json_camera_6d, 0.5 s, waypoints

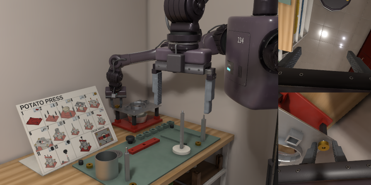R -125 72 1630, 0 76 65, -100 3 -4, 36. L 94 23 649, 1 97 26, 84 13 -53, 110. Base. Camera 615, -1 -97 -26
{"right": {"position": [-0.125, 0.072, 1.630], "rotation": [0.044, 0.652, -0.757, -0.999, 0.025, -0.037], "gripper": 0.036}, "left": {"position": [0.094, 0.023, 0.649], "rotation": [0.545, -0.223, 0.808, 0.838, 0.133, -0.528], "gripper": 0.110}, "base": [0.000, 0.000, 0.000]}

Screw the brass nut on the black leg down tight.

{"right": {"position": [-0.119, 0.071, 1.632], "rotation": [0.638, 0.577, -0.510, -0.713, 0.191, -0.675], "gripper": 0.036}, "left": {"position": [0.096, 0.023, 0.650], "rotation": [0.545, -0.224, 0.808, 0.839, 0.129, -0.529], "gripper": 0.110}, "base": [0.000, 0.000, 0.000]}
